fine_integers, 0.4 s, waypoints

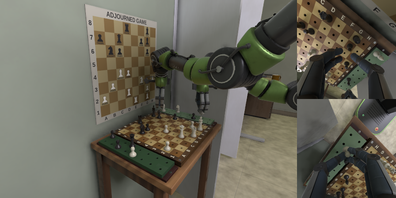R 488 -222 51, -9 7 -99, -66 74 11, 0, tips 0 -8 144, 12 11 146, -12 5 144. L 658 -102 77, -1 8 -100, 45 -89 -8, 18, tips 0 19 146, 12 -17 146, -12 -17 146. Base. Camera 263 560 327, 55 -79 -28, -82 -57 0
48816,-22150,5103,11042,-28762,-1429,0,0,-782,14400,1152,1093,14609,-1151,546,14407,65825,-10241,7742,-29736,-7083,-83,1831,0,1862,14564,1151,-1685,14636,-1152,-1674,14643,0,0,0

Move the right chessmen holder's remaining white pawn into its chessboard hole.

50155,-19062,6078,11041,-28749,-1434,0,0,-766,14466,1152,732,14507,-1151,753,14524,64008,-443,11300,-30302,-5828,-122,2151,0,2031,14563,1151,-1864,14635,-1151,-1874,14643,3,17,2
